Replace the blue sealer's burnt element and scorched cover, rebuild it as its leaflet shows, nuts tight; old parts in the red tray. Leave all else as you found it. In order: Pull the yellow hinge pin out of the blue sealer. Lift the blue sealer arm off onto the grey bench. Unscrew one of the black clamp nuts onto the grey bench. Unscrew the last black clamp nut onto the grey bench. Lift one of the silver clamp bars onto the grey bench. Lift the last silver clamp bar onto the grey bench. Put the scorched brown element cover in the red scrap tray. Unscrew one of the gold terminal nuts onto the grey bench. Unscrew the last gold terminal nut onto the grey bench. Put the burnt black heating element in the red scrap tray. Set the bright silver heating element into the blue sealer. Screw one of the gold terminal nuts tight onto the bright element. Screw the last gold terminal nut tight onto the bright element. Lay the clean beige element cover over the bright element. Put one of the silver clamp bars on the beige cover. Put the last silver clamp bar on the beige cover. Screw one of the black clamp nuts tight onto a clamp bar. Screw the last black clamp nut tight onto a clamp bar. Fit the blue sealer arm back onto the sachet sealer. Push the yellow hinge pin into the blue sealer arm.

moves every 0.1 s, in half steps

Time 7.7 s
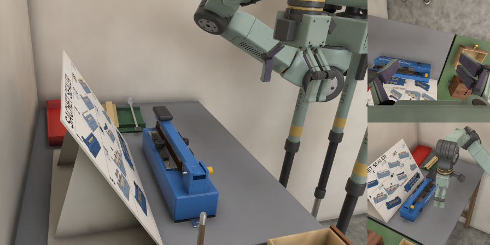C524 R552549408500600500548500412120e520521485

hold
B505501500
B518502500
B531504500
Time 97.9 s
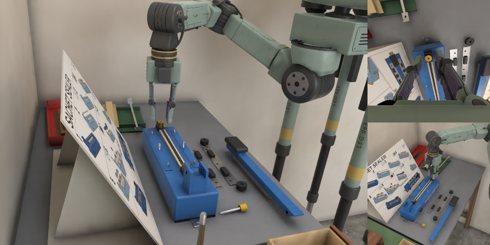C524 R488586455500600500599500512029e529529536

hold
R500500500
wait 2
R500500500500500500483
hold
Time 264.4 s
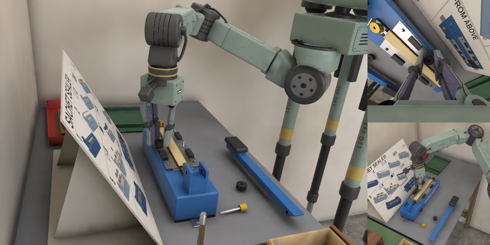C524 R489588426501600500409501540022e512531513

R499498501501620501500e500500500
R499498501501618501500e496510498
R499498501501620501500
R499498501501618501500e500498500
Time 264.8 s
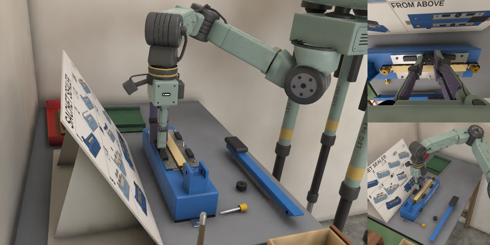C524 R489588426500600500484500599022e512531514

R499498501501618501500e499502499
R499498501501620499500e500498497
R499498501501620499500e500500500
R499498501501622499500
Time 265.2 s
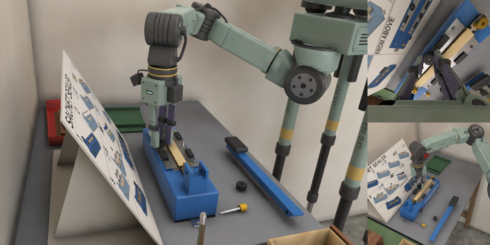C524 R489589426500600499566500575022e512532514

R499498501503618500500e511470497
R500498503503610500500e509478497
R500498503500572500500
R500498500500526500500
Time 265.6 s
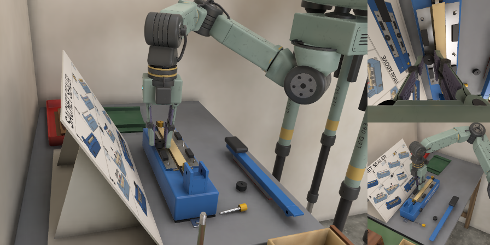C524 R489589426500600500599500512022e514528513

hold
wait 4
R501496501
hold
hold
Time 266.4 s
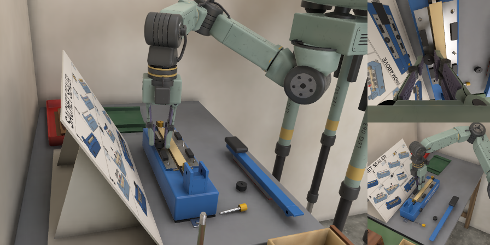C524 R489589426500600500600500510022e514527513

R501496501500452500510
R501496501500402500507e484538501
R500498500500382500500
R499502499500382500500
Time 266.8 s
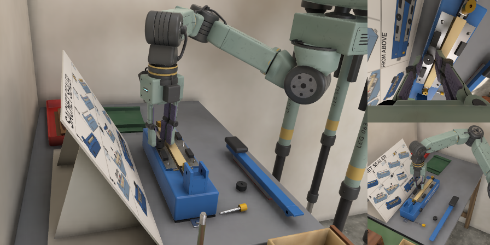C524 R489588426500600500572500570030e512533514

R500502500500378500500
R501500501500382500500
R500500500500384500500
R501500499500382500500
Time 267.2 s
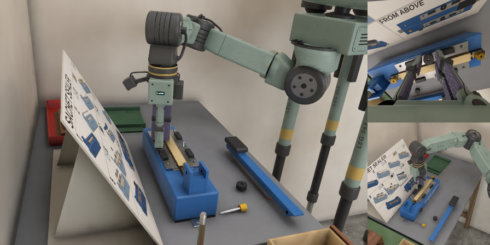C524 R489588426500600500492500600030e509540513

R500500500500382500500e497506497
R500500500500380500500
R500500500500378500500e500500500
R500502500499380499500e503494503
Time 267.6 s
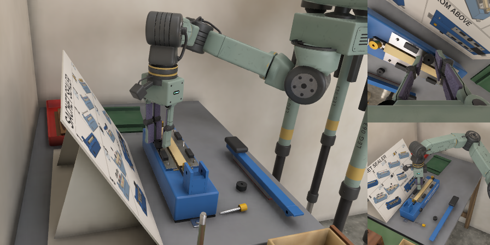C524 R489588426500600500418500557030e508542513

R500500500500382500500
R500498500500380500500e501496501
R500500500500380500500e500500500
R500500500500382500500
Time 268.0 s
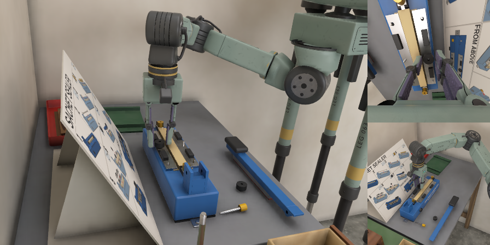C524 R489588426500600500403500474030e509542513

R500500500499380499500e501496501
R500500500500380500500
R500498500500380500500e501496501
R500500500500380500500e501494499
